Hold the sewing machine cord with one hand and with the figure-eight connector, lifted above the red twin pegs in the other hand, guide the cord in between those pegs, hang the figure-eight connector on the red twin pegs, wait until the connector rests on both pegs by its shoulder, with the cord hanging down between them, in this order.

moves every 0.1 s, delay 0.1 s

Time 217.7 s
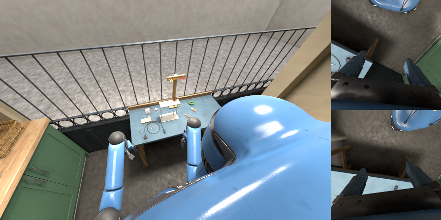C548 R542685346500600500421500439094e538651270 L440685320500600500420500439094e449645243 E463548

hold
B501497498
B504490493
B507480487
B510470481
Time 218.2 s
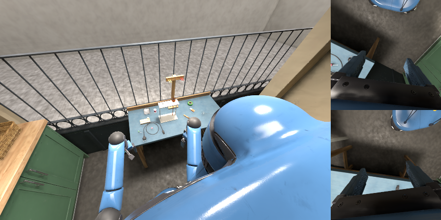C548 R543684347500600501421501439094e538651271 L441685321500600500420500439094e449645244 E463548

B513460475
B516452470
B517447466
B518443463
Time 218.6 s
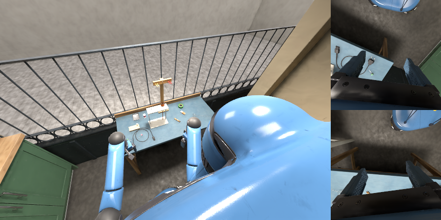C548 R542685346500600500421500439094e536651268 L440685320500600500420500439094e447645240 E463548

B519440461
B520439460
B519439460
B519442462
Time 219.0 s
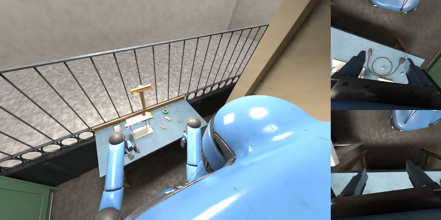C548 R542685346500600500421500439094e536651267 L441685320500600500420500439094e447645239 E463548

B518446465
B516451468
B513458473
B511467478
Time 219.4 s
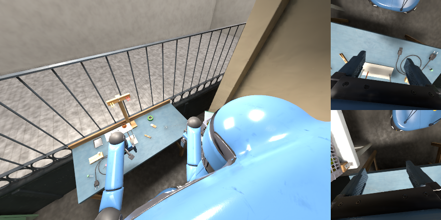C548 R542685345500600500421500439094e536651267 L440685320500600499420499439094e447645239 E463548

B508476484
B505486491
hold
hold
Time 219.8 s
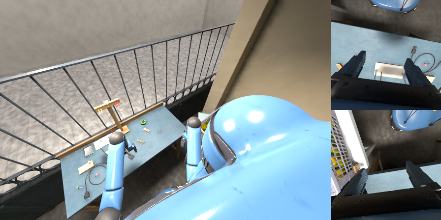C548 R542685345500600500421500439094e537651269 L440685320500600499420499439094e448645242 E463548

hold
hold
hold
hold
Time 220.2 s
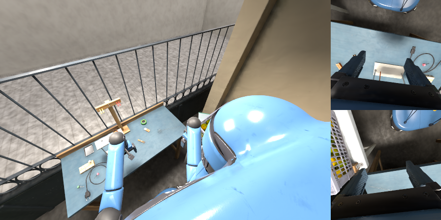C548 R542685346500600500421500439094e539651271 L441685321500600500420500439094e450645244 E463548

hold
hold
hold
hold
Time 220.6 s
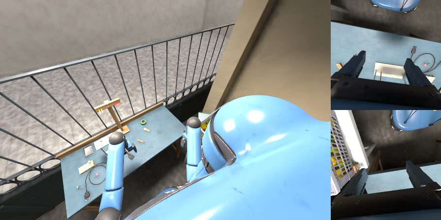C548 R542685346500600500421500439094e538651270 L440685320500600500420500439094e449645243 E463548

E504501
E524504
E555510
E587515
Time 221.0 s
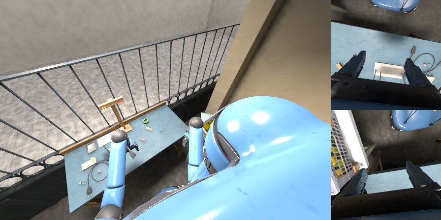C548 R548685344500600500417500444094e540651268 L445685324500600500417500444094e450645246 E467549

E607519
E610519
E594517
E562511
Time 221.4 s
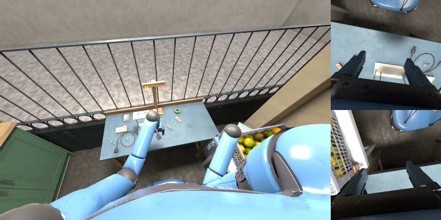C553 R592684314500600500401500485094e552650250 L490684341500600500401500485094e461643270 E492553

hold
hold
hold
hold
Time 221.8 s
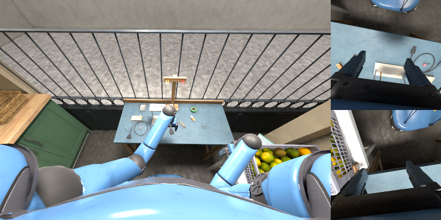C554 R603683300500600500400500501094e553649243 L507683343500600500400500501094e466643276 E501555

hold
hold
L492500501501500500466
L482502503502499500500
L471506504502498499500
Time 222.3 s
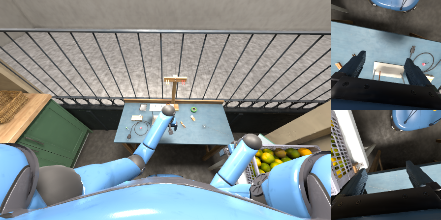C555 R603683300500600500400500501094e553649243 L505683343500600501400500501094e466643276 E501555

L461511505503498499500
L455519506504498500500
L453525507504498500500
L455532507505498500500
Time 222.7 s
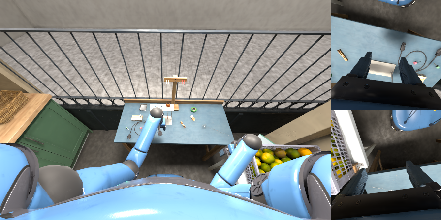C555 R603683300500600500400500501094e553649243 L488690345501600506400501498061e459646270 E501555

L460537506505498501500
L469538504504498501500
L479536503504499501500
L489528502503499501500
